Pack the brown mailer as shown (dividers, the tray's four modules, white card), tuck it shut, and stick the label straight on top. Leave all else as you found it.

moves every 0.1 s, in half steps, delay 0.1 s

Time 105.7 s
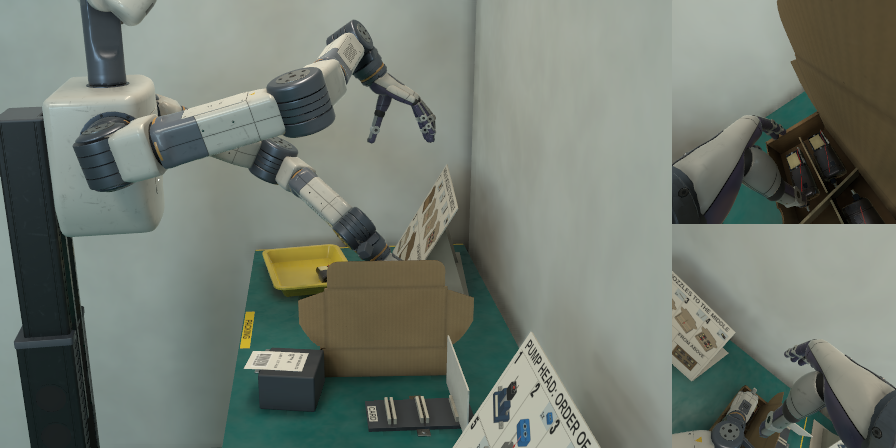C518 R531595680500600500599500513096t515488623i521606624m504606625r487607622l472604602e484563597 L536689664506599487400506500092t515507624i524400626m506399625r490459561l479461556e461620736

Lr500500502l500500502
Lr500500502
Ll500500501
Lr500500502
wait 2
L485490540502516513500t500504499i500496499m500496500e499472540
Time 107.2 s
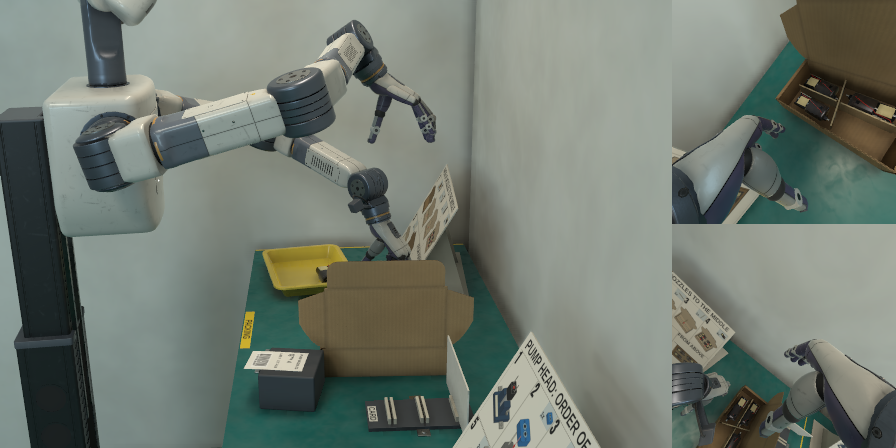C518 R532596680500600500599500513096t515488623i521606624m504606625r487607622l472604602e484563597 L520683703467594504416469545096t515511623i524395625m506396625r490459566l478461559e453605762

L458498598505532510500e466488545
L458502601502532504500e455490551
L458502598497534497500e447496554
L458504598494534495500
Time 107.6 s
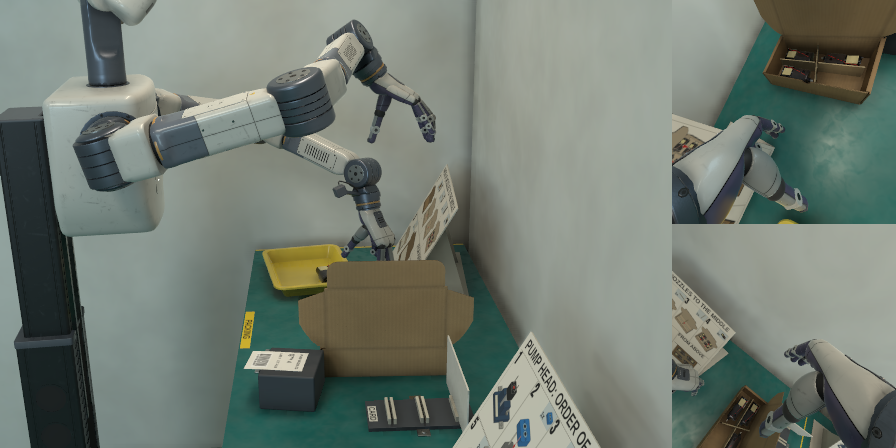C518 R532595680500600500599500513096t515488623i521606624m504606625r487607622l472604602e484562597 L512682722465593513430465561096t515511623i524395625m506396625r490459566l478461559e446603771

L458508598493532493500
L457512599487532491500
L456516601480530489500
L457520602476530488500
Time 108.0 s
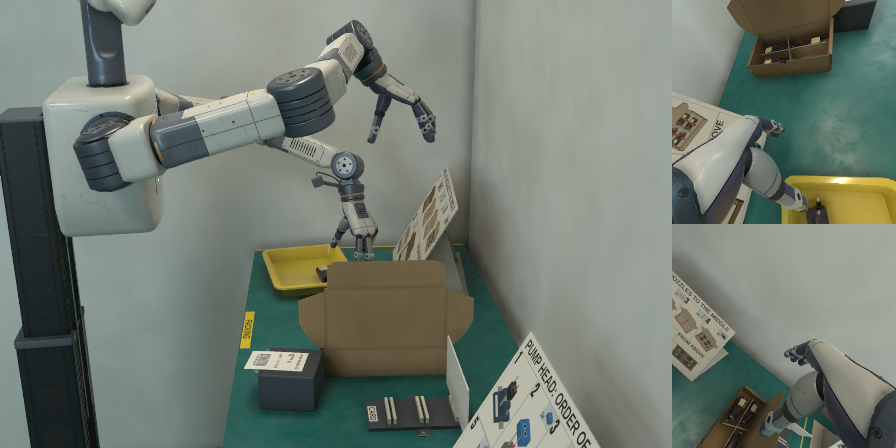C518 R531596680500600500599500513096t515488623i521606624m504606625r487607622l472604602e484563597 L501684746475596513448475581096t515511623i524395625m506396625r490459566l478461559e428605784

L458522601476530488500e455514519
L461522592478528488500e471510511
L465522582481524488500
L478514553487516493500
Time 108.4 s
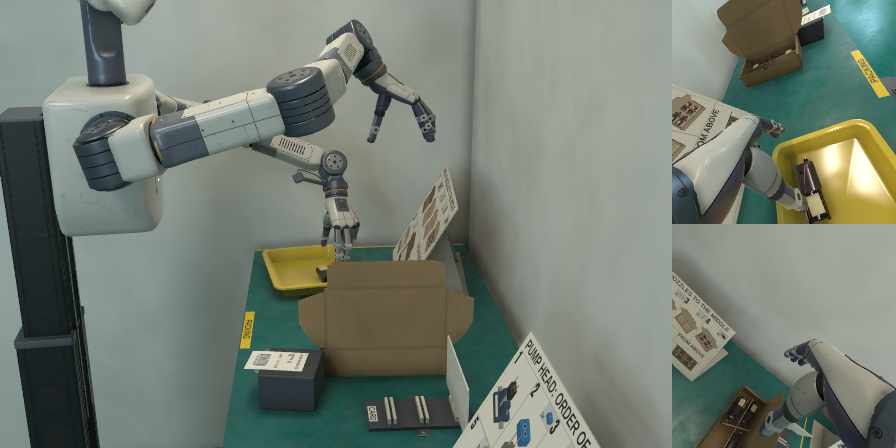C518 R531596680500600500599500513096t515488623i521606624m504606625r487607622l472604602e484563597 L493689767486599500465495593096t515511623i524395625m506396625r490459566l478461559e420609786

L490508529494508497500
L497502509499504499500
hold
hold
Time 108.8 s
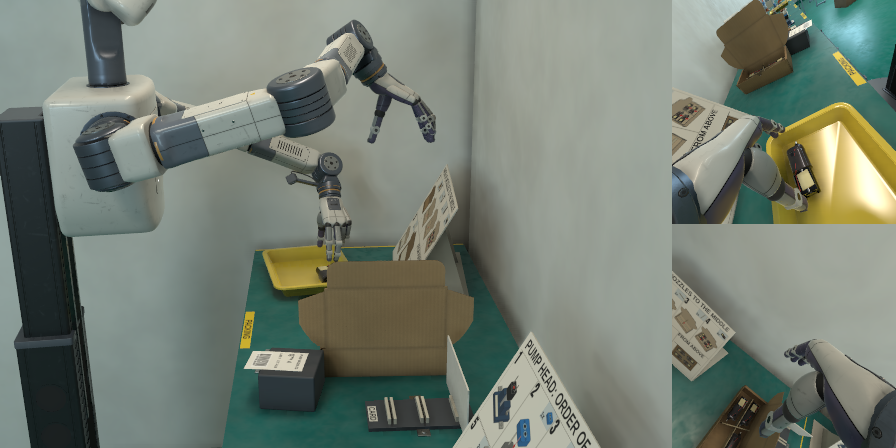C518 R532596680500600500599500513096t515488623i521606624m504606625r487607622l472604602e484563597 L491690772489599496470501595096t515511623i524395625m506396625r490459566l478461559e420610786

hold
hold
L499524501
L499546501501500501500
L499550499
